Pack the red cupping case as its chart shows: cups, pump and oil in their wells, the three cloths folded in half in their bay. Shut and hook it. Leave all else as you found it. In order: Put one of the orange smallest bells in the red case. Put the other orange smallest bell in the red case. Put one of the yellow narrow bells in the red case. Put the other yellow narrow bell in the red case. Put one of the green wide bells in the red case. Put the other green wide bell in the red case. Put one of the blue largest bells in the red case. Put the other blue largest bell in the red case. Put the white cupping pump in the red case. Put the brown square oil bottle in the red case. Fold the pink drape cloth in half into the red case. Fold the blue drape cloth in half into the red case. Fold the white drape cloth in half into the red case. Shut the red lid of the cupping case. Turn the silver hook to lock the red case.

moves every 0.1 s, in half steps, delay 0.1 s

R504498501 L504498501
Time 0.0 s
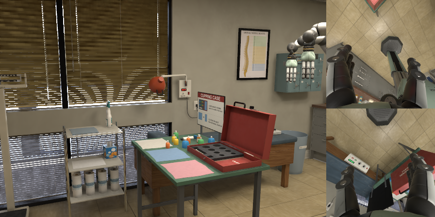C509 R737521755500600500461500408126t500425645i523574647m500574647r477574647e810444785 L719510665501600501538499592126t500576645i523426647m500426647r477426647e775443613

B501502502
B504507507
B507515514
B510523521
B514530527
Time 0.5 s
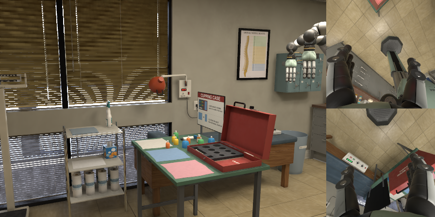C509 R731521748500600499465499406126t500425645i523574647m500574647r477574647e801444779 L717510657500600500535500594126t500576645i523426647m500426647r477426647e774443606

B517536533
B519542539
B521547544
B523552549
B524556552
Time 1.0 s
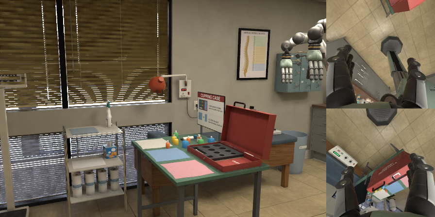C509 R705521710500600500480500402126t500425645i523574647m500574647r477574647e771444753 L705510618501600501520499598126t500576645i523426647m500426647r477426647e770443578

B525560555
B527562557
B527563559
B528565560
B527564559
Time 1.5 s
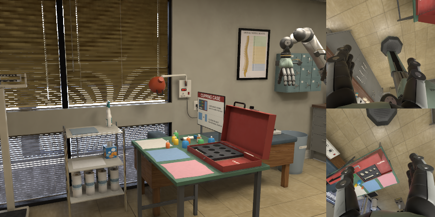C509 R680521651500600500501500400126t500425645i523574647m500574647r477574647e735444708 L700510562501600501498499600126t500576645i523426647m500426647r477426647e773443537

B527564559
B526560556
B525557553
B523554550
B521548545
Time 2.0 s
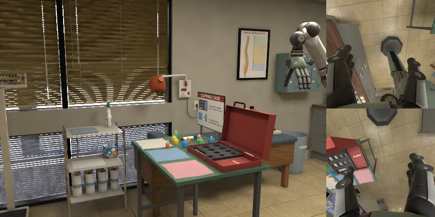C509 R670521591500600500522500403126t500425645i523574647m500574647r477574647e711444659 L708510508500600501477499597126t500576645i523426647m500426647r477426647e784443499

B519543541
B518538536
B515531529
B511524522
B507517516
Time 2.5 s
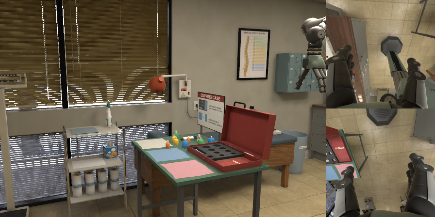C509 R669521555500600500535500406126t500425645i523574647m500574647r477574647e702444628 L718511477500600501465499594126t500576645i523426647m500426647r477426647e794443479

B505510509
hold
B502500500
B505499500
B509499500
